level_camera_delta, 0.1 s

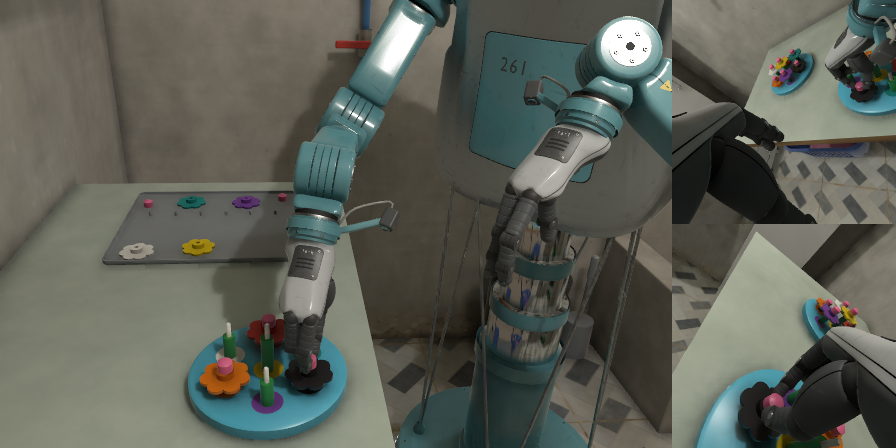R -22 447 542, 0 100 0, -27 0 -96, 5, tips 15 33 124, 16 60 125, 7 45 63. L 214 299 548, 0 100 0, 69 0 72, 96, tips 15 12 123, 21 -106 124, 4 -106 125. Base. Camera 1290, 1 44 90, 100 -2 0

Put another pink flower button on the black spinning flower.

R500500500500500500501t500499500i500501500m500500500 B500500500
